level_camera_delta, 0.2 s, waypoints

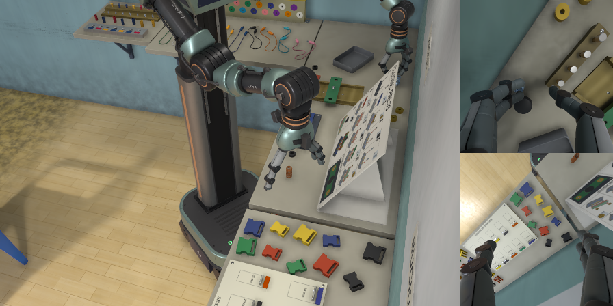R 92 780 771, 0 100 0, 84 0 55, 126, tips 0 -75 146, 12 74 147, -12 74 147. L 549 1024 1512, 2 100 -8, -96 0 -27, 39, tips 0 29 145, 12 -27 146, -12 -28 147. Base. Camera 1102, -5 68 73, 100 8 0

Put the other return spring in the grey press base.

R500500499500500500500i500500500m500500500 L527513522501497500501t500500500i500500500m500500499 B501500500
